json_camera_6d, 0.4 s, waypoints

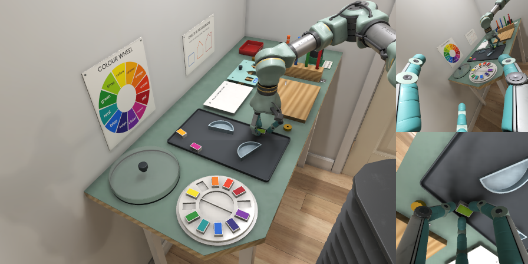R 215 -11 954, 6 75 66, -96 -13 24, 29, tips 0 -22 146, 20 12 146, -20 11 145. L 73 225 359, -22 -57 79, 97 -16 16, 142, tips 0 82 147, 71 -41 147, -71 -41 147. Base. Camera 1460, -6 -75 -66
{"right": {"position": [0.215, -0.011, 0.954], "rotation": [-0.270, 0.646, -0.714, -0.961, -0.135, 0.241], "gripper": 0.029, "thumb": [0.000, -0.022, 0.146], "index": [0.020, 0.012, 0.146], "middle": [-0.020, 0.011, 0.145]}, "left": {"position": [0.073, 0.225, 0.359], "rotation": [-0.033, -0.803, -0.596, 0.974, -0.159, 0.160], "gripper": 0.142, "thumb": [0.000, 0.082, 0.147], "index": [0.071, -0.041, 0.147], "middle": [-0.071, -0.041, 0.147]}, "base": [0.000, 0.000, 0.000]}

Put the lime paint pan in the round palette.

{"right": {"position": [0.214, -0.007, 0.957], "rotation": [-0.269, 0.646, -0.715, -0.961, -0.136, 0.239], "gripper": 0.025, "thumb": [0.000, -0.020, 0.146], "index": [0.017, 0.010, 0.145], "middle": [-0.016, 0.010, 0.145]}, "left": {"position": [0.073, 0.225, 0.359], "rotation": [-0.034, -0.803, -0.596, 0.974, -0.160, 0.159], "gripper": 0.142, "thumb": [0.000, 0.082, 0.147], "index": [0.071, -0.041, 0.147], "middle": [-0.071, -0.041, 0.147]}, "base": [0.000, 0.000, 0.000]}
